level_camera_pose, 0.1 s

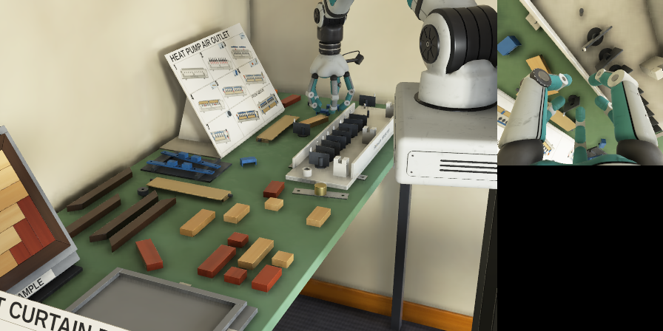R 208 605 1814, 0 100 -1, -47 0 -88, 54, tips 0 -35 147, 33 -11 147, 20 28 146, -20 28 146, -34 -11 146. Base. Camera 688, -1 40 92, 100 3 0
R552651703500600499453500412054t500500500i500500500m500500500r500500500l500500500 B500500500

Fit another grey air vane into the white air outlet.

R539652701500600500452500412054
